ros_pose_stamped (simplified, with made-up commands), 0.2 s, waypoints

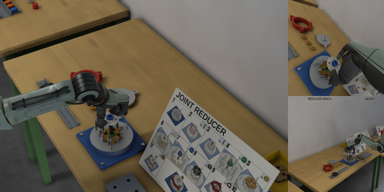R 558 192 938, -1 0 -100, 65 76 -1, 32, tips 21 22 133, 21 90 135, 8 54 76, -14 52 68. Base. Camera 616 -888 1975, 4 75 -66, 100 -5 0
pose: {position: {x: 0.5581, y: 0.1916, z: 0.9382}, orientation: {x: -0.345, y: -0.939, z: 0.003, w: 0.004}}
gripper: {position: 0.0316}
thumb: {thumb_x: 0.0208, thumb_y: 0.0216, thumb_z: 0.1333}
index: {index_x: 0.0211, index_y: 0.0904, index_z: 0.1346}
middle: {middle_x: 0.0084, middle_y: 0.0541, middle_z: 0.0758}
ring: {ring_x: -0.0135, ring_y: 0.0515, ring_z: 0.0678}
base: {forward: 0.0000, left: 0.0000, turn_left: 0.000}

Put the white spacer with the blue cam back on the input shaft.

pose: {position: {x: 0.5584, y: 0.1916, z: 0.9287}, orientation: {x: -0.345, y: -0.939, z: 0.002, w: 0.002}}
gripper: {position: 0.0164}
thumb: {thumb_x: 0.0215, thumb_y: 0.0260, thumb_z: 0.1324}
index: {index_x: 0.0214, index_y: 0.0857, index_z: 0.1332}
middle: {middle_x: 0.0079, middle_y: 0.0534, middle_z: 0.0765}
ring: {ring_x: -0.0135, ring_y: 0.0516, ring_z: 0.0677}
